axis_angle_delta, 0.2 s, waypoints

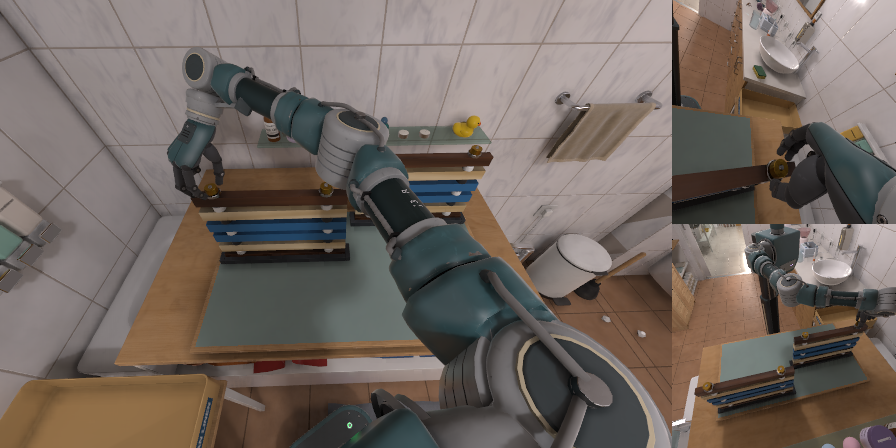R 635 -32 1148, 1 0 -100, -42 91 0, 34, tips 15 22 124, 24 71 125, 6 72 125, -10 40 66, -22 39 60. Base. Head -32 50. Camera 121 -44 1527, 55 -34 -76, -53 -85 0

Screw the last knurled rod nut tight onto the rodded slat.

position: 0.0 0.0 -0.2; rotation: -0.63 -0.34 -0.70 0.1; gripper: 3.5; thumb: 0.0 0.0 0.0; middle: 0.0 0.0 0.0; ring: 0.0 0.0 0.0; little: 0.0 0.0 0.0
base: 0.0 0.0 0.0
